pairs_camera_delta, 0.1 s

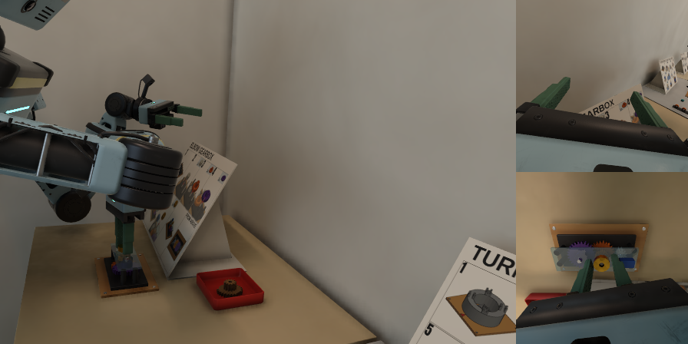R -302 166 949, -7 98 18, -61 -18 77, 33. L -189 -150 1145, 95 18 -25, -29 33 -90, 110. Base. Camera 428, 7 -98 -19

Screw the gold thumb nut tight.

R: rotation rx=+2.0 ry=-27.9 rz=-5.3 | L: position x=+0 y=+0 z=+0 | base forward=+0 left=+0 turn_left=+0.0
